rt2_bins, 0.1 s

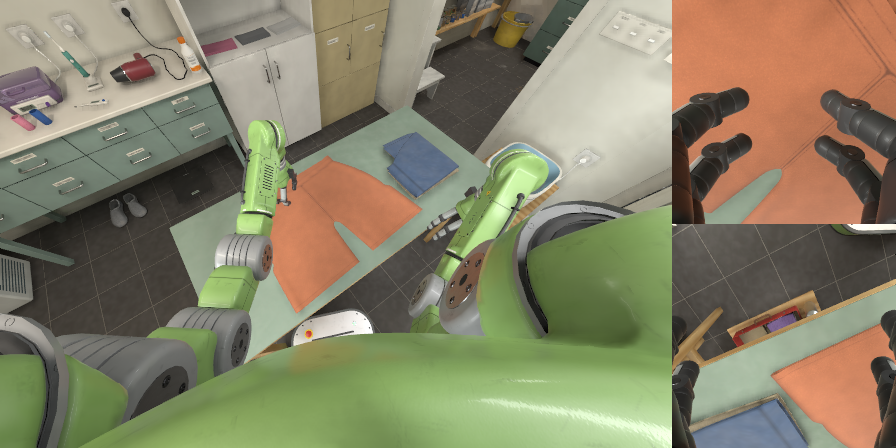R 312 -428 199, 0 0 -100, 0 100 0, 126, tips 18 -74 147, 18 74 147, -18 74 147, -18 -74 147. L 579 68 143, 0 0 -100, 91 -40 0, 47, tips 18 32 147, 18 -32 147, -18 -32 147, -18 31 146. Base. Head -12 63. Camera 95 -14 804, 44 -9 -89, -20 -98 0

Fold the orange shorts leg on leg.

0 128 128 128 128 128 128 0 128 128 128 128 128 128 128 128 128 128 128 128 131 135 126 128 127 141 157 128 128 128 128 128 128 128 128 128 128 128 128 128 128 128 128 128
